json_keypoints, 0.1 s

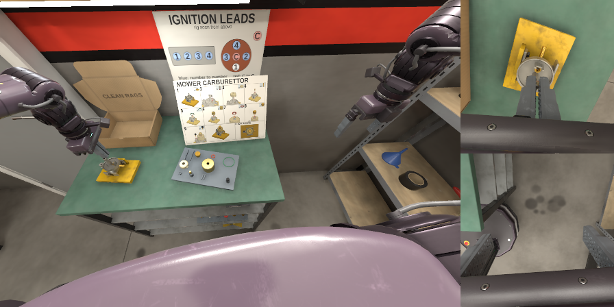R 390 -474 267, 0 0 -100, 0 -100 0, 110. L 545 400 146, 1 2 -100, -100 0 -1, 3. Base. Camera 126 -14 631, 56 -11 -82, -18 -98 0
{"right": {"points": [390.1, -474.0, 386.7, 389.8, -408.8, 266.8, 389.8, -538.8, 266.6]}, "left": {"points": [543.2, 396.7, 265.8, 533.0, 399.5, 145.7, 556.5, 399.6, 146.0]}, "base": [0.0, 0.0, 0.000]}

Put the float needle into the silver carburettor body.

{"right": {"points": [389.9, -473.8, 386.8, 389.8, -408.7, 266.9, 389.8, -538.7, 266.7]}, "left": {"points": [542.9, 397.2, 265.6, 534.9, 400.0, 145.5, 555.1, 400.1, 145.9]}, "base": [0.0, 0.1, 0.000]}
